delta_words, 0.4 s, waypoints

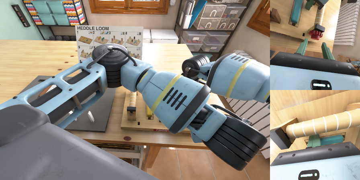R 221 437 358, 0 100 0, -6 0 -100, 0. L 245 371 195, 34 77 54, 93 -37 -5, 48. Base. Head 24 45. Camera 473, 0 70 71, 100 0 0

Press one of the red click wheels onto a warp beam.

R down 18 tipnear 1 open 1 L left 43 up 58 away 19 tipaway 2 cw 7 tipleft 9 B500500500
